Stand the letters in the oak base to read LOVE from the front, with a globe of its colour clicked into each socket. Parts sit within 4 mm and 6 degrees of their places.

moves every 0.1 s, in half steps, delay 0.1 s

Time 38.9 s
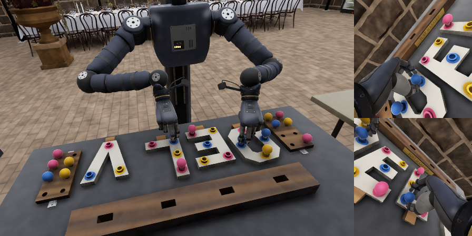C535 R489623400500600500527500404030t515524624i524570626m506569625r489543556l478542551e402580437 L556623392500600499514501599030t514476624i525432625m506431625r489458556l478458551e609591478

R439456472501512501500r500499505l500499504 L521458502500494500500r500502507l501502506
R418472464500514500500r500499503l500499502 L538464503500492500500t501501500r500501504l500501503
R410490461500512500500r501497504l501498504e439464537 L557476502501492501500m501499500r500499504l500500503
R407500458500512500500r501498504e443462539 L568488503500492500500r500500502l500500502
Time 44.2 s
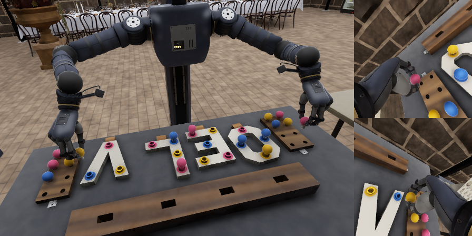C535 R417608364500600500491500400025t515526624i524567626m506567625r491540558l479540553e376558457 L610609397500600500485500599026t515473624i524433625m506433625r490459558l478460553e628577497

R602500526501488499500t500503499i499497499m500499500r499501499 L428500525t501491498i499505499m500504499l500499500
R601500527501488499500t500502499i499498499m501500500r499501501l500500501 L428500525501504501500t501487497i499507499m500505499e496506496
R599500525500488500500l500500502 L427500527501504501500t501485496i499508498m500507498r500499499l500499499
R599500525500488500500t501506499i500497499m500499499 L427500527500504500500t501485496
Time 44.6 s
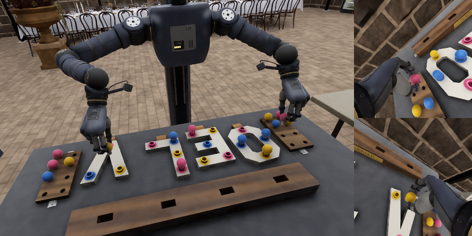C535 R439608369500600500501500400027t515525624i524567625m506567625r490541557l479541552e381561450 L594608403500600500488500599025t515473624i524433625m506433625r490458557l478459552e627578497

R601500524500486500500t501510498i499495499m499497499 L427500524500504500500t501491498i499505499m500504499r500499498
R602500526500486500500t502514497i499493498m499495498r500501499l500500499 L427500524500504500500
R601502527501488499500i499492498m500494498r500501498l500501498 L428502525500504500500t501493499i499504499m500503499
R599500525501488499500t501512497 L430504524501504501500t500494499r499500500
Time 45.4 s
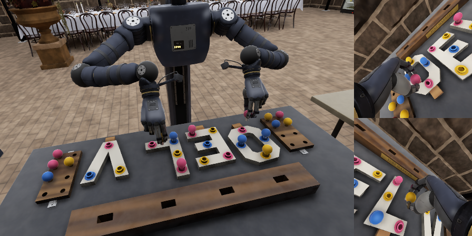C535 R484609380500600500520500402025t516527624i524567625m506566624r490543556l478542551e403571432 L565611414500600500493500600026t515474624i524433625m506433625r490458557l478458552e620587491

R539540510500494500500t500509498i499495499m500497499 L496528501t500495499r500501502
R513538505t500506499i499496499m500498500 L499518501i499503499
R501526501t500505499i499497499m500499500 L500510500
R500514500t500503499r500499501l501499501 L500506500
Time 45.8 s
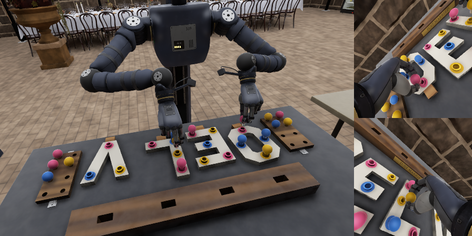C535 R494616382500600500525500403025t515526624i524567626m506567625r490543556l478542551e410576430 L563618414500600500493500600026t515474624i524433626m506433625r490459559l478459554e619589493

R500506500i500498499r500499503l501499502
Rt501503499r500499503l501499503 Lt501494499
Rt501505499i500497499 Lt501493499
Rt501508499i499495499m500498499 Lr500499499
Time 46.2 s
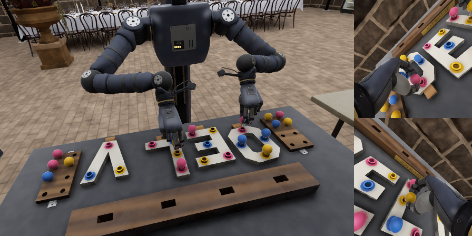C535 R494618382500600500525500403026t515526624i524567625m506567625r490542559l478541553e410577431 L563618414500600500493500600026t515474624i524433625m506433625r490459559l478459554e618590493

R500502500t501510498i499494499m500496499r500500498l500500499 L500502500i500504499l501500499
R501510501r500501497l500501498 L501510501t500494499
R501518501 L501516501t500495499
R500520503t501508498i499495499m500497499l500501498 L500518500i499503500
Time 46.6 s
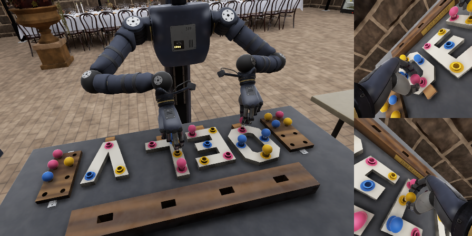C535 R494619382500600500525500403025t516526624i524567625m506566625r490542558l478541553e410578431 L563619414500600500493500600026t515474624i524433625m506433625r490458559l479459553e618590493

R500516500t500506499i499496499 L500516500t501496499r500500501l500500501
R500512500t500505499m500498499l501500500 L500512500m500502500r500501501
R500510500t500504499r500499501l501499502 L500510500
Ri499497499m500499499r500499502 Lt500496499m500501500r500501501l500500501
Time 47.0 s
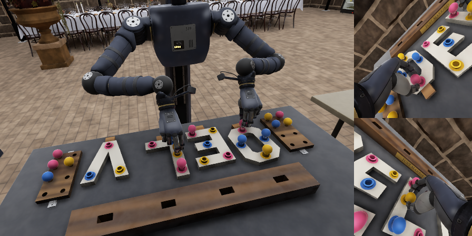C535 R494623382500600500525500403025t516526624i524567625m506566625r490543557l478542551e411579432 L563622414500600500493500600026t515474624i524433626m506433625r490458559l479460553e618591495

Rm500499500r500499503l500499502 Lt500497499i500502499r500500501l500500501
Lr500500502l500501502
Rt501508498i500496499m500497499r500500501 Lt500498500
R500500500t501512497i499493498m500495498r500500499 L501500501t501492499i499504499m500503499
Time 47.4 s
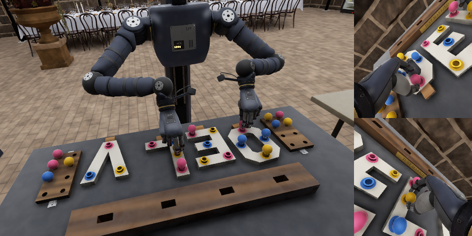C535 R494624382500600500525500403026t515526624i524567625m506567625r490542559l478541553e411580432 L563623414500600500493500600027t515474624i524433626m506433625r490459560l478460555e618591495

R500506500t502522493i499488497m499490496 L500506500501500499500t502482495i499509498m500508497
R499514501t504533487i497482494m499485493r500501498l501501499 L500514500t503470489i498515495m499514494r500500498l501499499
R499522501t504533487m499485494l500501498 L500520500t503467486i498518494m499516493r500500497l501499498
R500532500500500500500t504537484i497480493m500483493r500501498 L501528501t504464484i497520493m499517492
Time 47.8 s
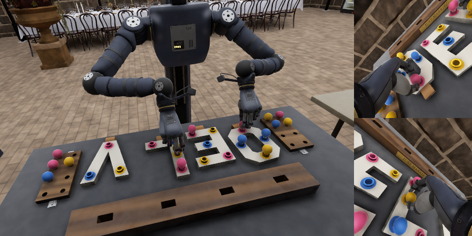C535 R494624382500600500525500403023t515528624i524566625m505566624r490542558l478541553e411580432 L563624414501600500493500600024t515472624i524433625m506434625r490459561l478460556e618592495

R500538500t505540481i497477492m500481492 L500536500t505460481i497522492m500519492r500499497l500499498
R499544499t506544477i497476491m500479491l500500499 L501540499t506457478i497524491m499522490l500500498
R497546497t505543478 L501540499t506458478m499521490r499499498l500499498
R497544497t505541480i496478492m501481492r500501499 Lt506460480i496522492m500520491r499499498l500499498
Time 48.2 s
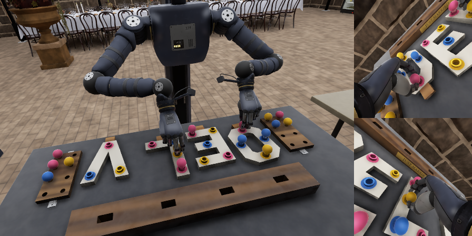C535 R494625382501600497525497403022t515529623i525565625m504565624r490543557l478541552e411581433 L563625414501600497493503600022t514471623i524433625m506434624r490458558l479459553e618592496

Rt505538482i495480492m501482492 Lt506463482i496521493m502518492
Rt505535484i496481493m501483493 Lt506465485i495519494m501518493
R497540497t504531488i497484495m501485495 L501536499t505468487i496518494m500516494
R497524497t503526491i497486496m502488496 L501522499t504473490i496515495m500514495
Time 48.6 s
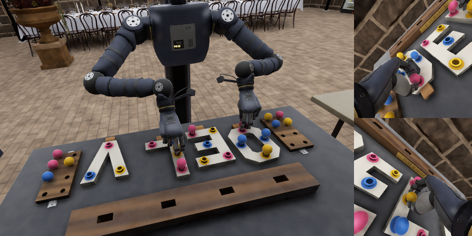C535 R494625382501600497525497403022t515529623i525565625m504566624r490543556l478541551e411581433 L563625414501600497493503600022t514471623i525433625m505434624r490457556l478458551e617592496

R499506499t503523493i497488497m501489497e499490496 L503506497t504476492i497514496m500513496e506492497
R499496499t502520494i497489497m500490497 L501496499t504478493i497513496m500512496
R499488499t502518495i498490497m500491497 L501488499t503479494i497512497m500510497
R500486500t501516496i498492498m500493498 L501486501t503480494i498511497
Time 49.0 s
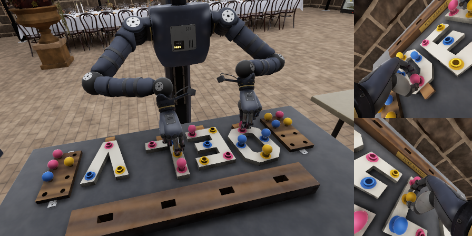C535 R494624382500600500525500403023t515528624i525565626m505566625r490544556l478541551e410580432 L563624414501600500493500600023t514472624i525433625m505434625r490457556l478458551e618591495

R501488501t501513497i498493498m501494498 L500488500i498510497m501509497
Rt500510498i498495499m501496499 L500494500t502482494
R500496500t501511497i498494498m501495498
Ri498495498 Lt502480494i498512497m500510496
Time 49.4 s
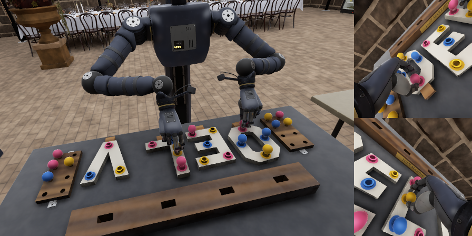C535 R494623382500600500525500403024t515527624i525566626m506567625r490544556l478541551e410579432 L563623414501600501493500600024t514471624i525433625m506433625r490457556l478458551e618591494

Rt501513496i498494498 Lt502478493m500511496
Lt502476492i497513496m500512495
R500500500t501512497i499494499 Lt502482494i498510497m500509496
R500508500t500504499i500498499m500498499 L500506500t501494499i499503499m500503499
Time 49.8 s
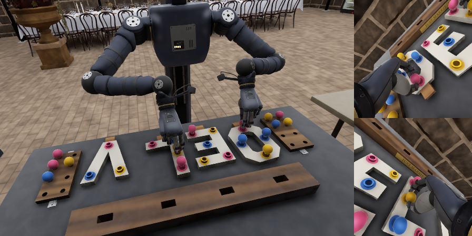C535 R494622382500600500525500403024t515528624i524566625m506567625r490544556l478541551e410579432 L563623414501600500493500600023t514471624i525433626m506433625r490457556l478458551e618590494

R499514501t500499500i500501500m500501500 L499512501t500501500i500499500m500499500
R499510501t500497500i500502500m500502500 L499510501t500502500i500498500m500498500
R500500500t500496500i499503500m500503500 L500502500t500503500i500497500m500496500
R500480500t500496500i500504500m500504500 L500492500t500503500i500496500m500495500
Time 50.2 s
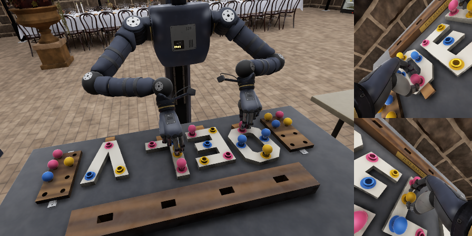C535 R494624382500600500525500403027t516526624i525568625m506568625r490544556l478541551e410580432 L563624414501600500493500600027t515474624i525431626m506432625r490457556l478458551e618591495

R493460501500502500500t500495500i499506500m500505500r500498503l500500503 L501480501t500506500i500495500m500495500r500500503l501502502
R465450500500510500500i499504500r500499503l500499503 L503470503500502500500i499497500r500501504l501503503
R435452500500516500500r500498506l501498506 L506466503500506500500r500502507l500501504
R411470500500518500500r500499503 L517464509500512500500r500501504l500501503
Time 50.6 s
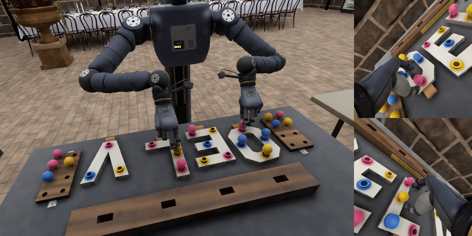C535 R489616382500600499520499402038t515521624i524574625m506574625r490542559l478541554e408577432 L564619414501600500494500600038t514480624i524426626m506426625r490458559l479461553e619590494

R398490501501520501500l500500503e428470537 L530466515500516500500r500499504
R395500501501520501500r500498503l500500502 L546476520500518500500r500500502l500500502
R395500498500520500500 L551488523500518500500r500500502
R394500500500520500500r500499503 L553496525500518500500l501500502
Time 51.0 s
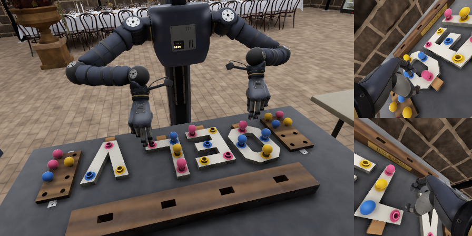C535 R466613382500600500505500400039t515520624i524574625m506574625r490540563l478540558e393571440 L571613418501600500507500600039t514480624i524426626m506426625r490459564l478461556e625583499

R394500500500520500500l501500501 L553500525500520500500r500501501l501500502
R394500500500520500500m501500500r500501501 L553502525501520501500r500501501
R395500498501520501500r500501501 L554500524501518501500r500501501l500500502
R397500500501520501500 L554500524500518500500
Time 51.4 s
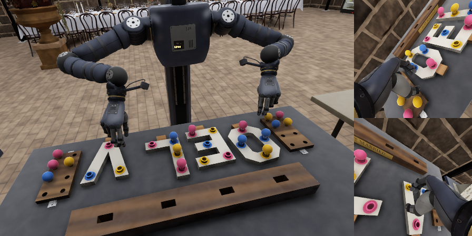C535 R443613382500600500490500401039t515520624i524574625m506574625r490540565l479539559e380564452 L583613423500600500521500598039t514480624i524426626m506426625r490460565l479461558e632573512

R397500500500520500500 L554500524500520500500
R394500500500520500500 L551500523500520500500
R394500500500520500500 L553500525500518500500
R395500498500520500500 L553502525500518500500
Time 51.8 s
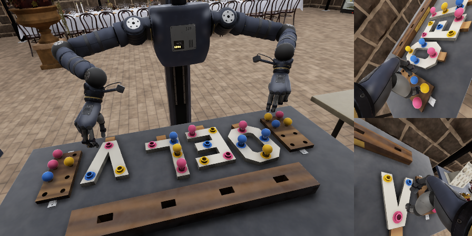C535 R420613383500600500474500403039t515520624i524574625m507574625r490540566l479540559e371555464 L595613428500600500536500593039t514480624i524426626m506426625r490460566l478461560e636563522

R397500500500520500500 L551504523500518500500
R394500500500520500500 L547506519500518500500
R394502500500522500500 L542510519500516500500
R397508500500522503500 L530516515500512500500
